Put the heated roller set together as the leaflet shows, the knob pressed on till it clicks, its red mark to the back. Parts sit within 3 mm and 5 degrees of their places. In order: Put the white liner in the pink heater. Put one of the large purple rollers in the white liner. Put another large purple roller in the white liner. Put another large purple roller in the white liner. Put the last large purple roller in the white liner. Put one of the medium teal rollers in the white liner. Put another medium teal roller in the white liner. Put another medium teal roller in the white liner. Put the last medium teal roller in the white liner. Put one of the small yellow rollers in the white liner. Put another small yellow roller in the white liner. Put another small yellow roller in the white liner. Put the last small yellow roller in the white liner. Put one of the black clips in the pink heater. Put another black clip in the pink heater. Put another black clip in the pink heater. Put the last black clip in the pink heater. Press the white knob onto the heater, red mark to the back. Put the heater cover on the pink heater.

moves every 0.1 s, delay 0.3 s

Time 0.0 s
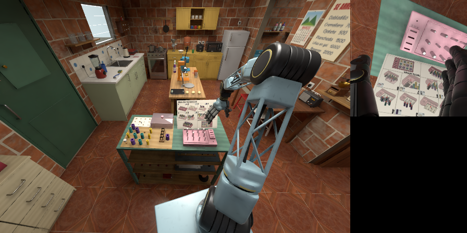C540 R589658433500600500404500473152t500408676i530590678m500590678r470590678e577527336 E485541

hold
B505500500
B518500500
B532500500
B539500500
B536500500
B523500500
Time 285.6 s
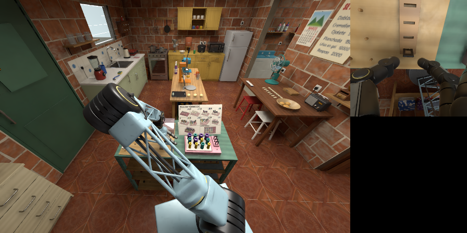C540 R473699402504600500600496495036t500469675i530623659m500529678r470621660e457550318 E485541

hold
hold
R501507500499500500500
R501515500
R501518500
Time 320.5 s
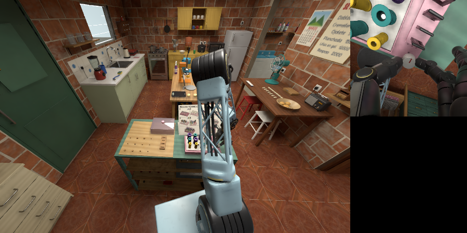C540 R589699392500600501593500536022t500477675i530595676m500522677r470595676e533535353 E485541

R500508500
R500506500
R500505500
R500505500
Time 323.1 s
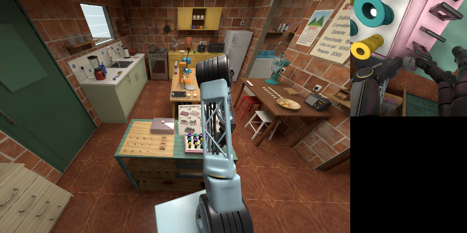C540 R589708392500600501593499538025t500475676i530595676m500524678r470595676e538540359 E485541

Rt500498499m500501499
Rt500496499m500503499
Rt500496500m500504500
Ri500505497m500502500r500505497
R500499500t500497501i500516491m500501501r500516491
R500492500i500520488r500517491
R499482500i500519488r500521487
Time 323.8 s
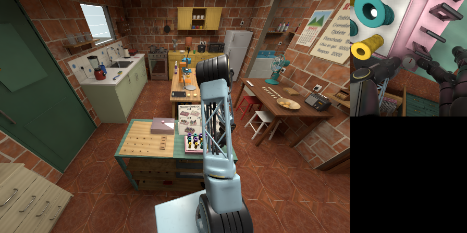C540 R589708392500600501593499538033t500472675i530595676m500528677r470595676e538540359 E485541

R496470500i500515490r500515489
R491462501m500501500r500510492
R483460500499502500500i500505495r500505495
R473462500i500502498r500503497
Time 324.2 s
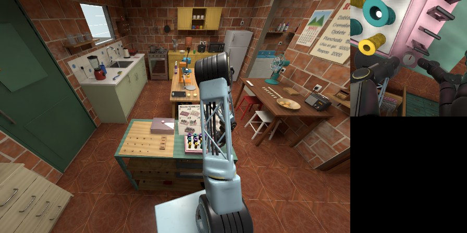C540 R589702392500600502593499538036t500470676i530616663m500529678r470617664e536538357 E485541

R463470501499503499500i500502498
R456478501499504499500e473486471
R451485502500504500500e477487472
R449488502500504500500e475491475
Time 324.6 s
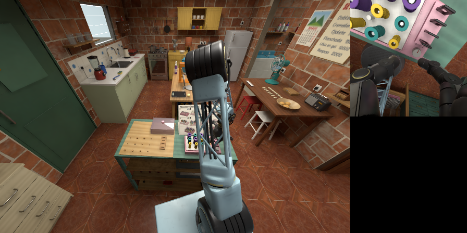C540 R580685392500600502593499535037t500469676i530624658m500530678r470624657e527528344 E485541

R447489502499504500500
R446489503499504500500
R447490502500503499500
R448490502500504499500
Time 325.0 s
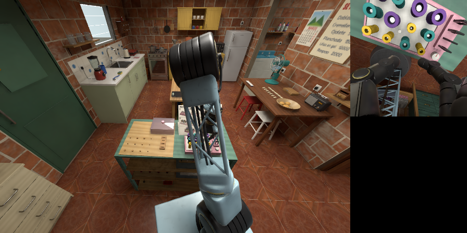C540 R558679393502600502596498529037t500469676i530624657m500530678r470624657e515522331 E485541

R448490502500504500500
R448490502500504500500
R448489501500504500500
R447489502500504500500e476503481
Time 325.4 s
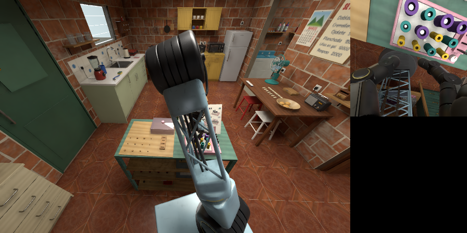C540 R535674394503600502597496523037t500469676i530624657m500530678r470624657e503521321 E485541

R448490502499504500500e476504482
R448490502499503500500e477505483
R448489504500503500500
R448489506500504500500
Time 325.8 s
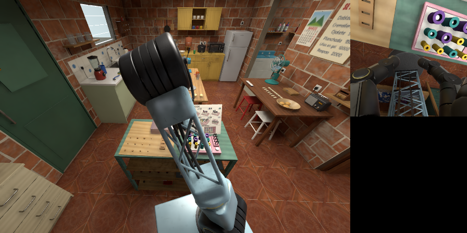C540 R512669394504600501599496516037t500469676i530624657m500530678r470624657e492521312 E485541

R451489513500505500500
R454488521500505500500
R461489531500504500500
R468489539500504500500
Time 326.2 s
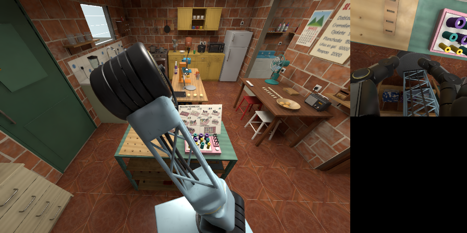C540 R489664396505600501599494510037t500469676i530624657m500530678r470624657e482524305 E485541

R478490546500504501500e483524527
R487492550500503501500
R494494552500502501500
R499495553500502500500
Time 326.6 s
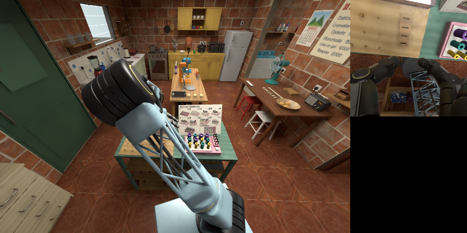C540 R473659411507600500600493503037t500469676i530624657m500530678r470624657e472532308 E485541

R501499551501502500500
R501505549501502501500
R501512546501502501500
R501519542501502500500
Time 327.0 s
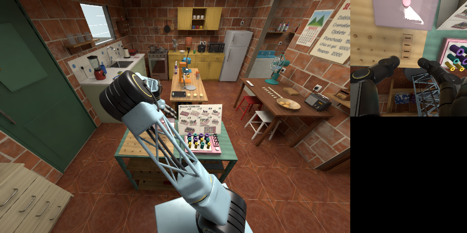C540 R470656433507600499600493500037t500469676i530624657m500530678r470624657e468544324 E485541

R501526535501502500500e498532531
R501531528e499530527
R501534521501501501500e500526521
R501535515e499523517
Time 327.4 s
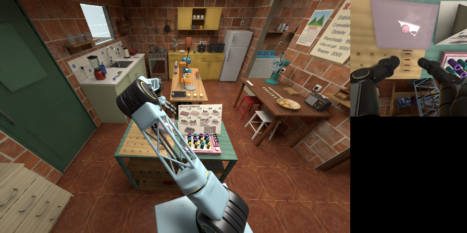C540 R470663453508600499600492496037t500469676i530624657m500530678r470624657e468557341 E485541

R501535510
R500535506
R500530504
R500522502
